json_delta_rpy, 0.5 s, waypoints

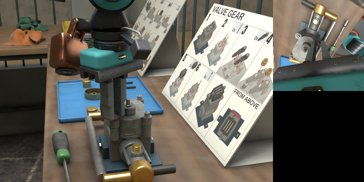R 471 -19 118, 0 0 -100, -79 -61 -1, 17. Camera 395 -604 373, 19 92 -35, 98 -20 0

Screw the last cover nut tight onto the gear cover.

{"arm": {"position": {"x": 0.4, "y": 0.6, "z": 0.0}, "rotation": {"roll": -0.2, "pitch": 0.5, "yaw": 19.6}, "grip": 0.00}}
